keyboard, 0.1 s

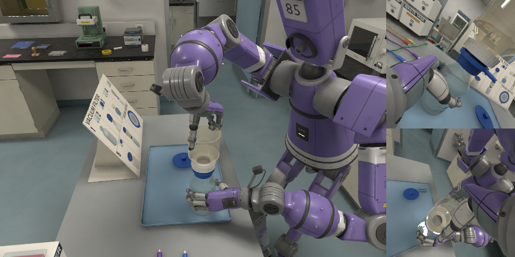R 30 411 581, 0 100 0, 59 0 81, 96, tips 15 -12 123, 24 106 124, 6 106 125, -10 40 66. L 26 619 588, -54 34 77, 82 0 57, 77, tips 15 0 124, 21 -92 125, 4 -93 125, -13 -94 121. Base. Camera 712, 0 56 83, 100 0 0

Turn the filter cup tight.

R> f1 q12 L> x15
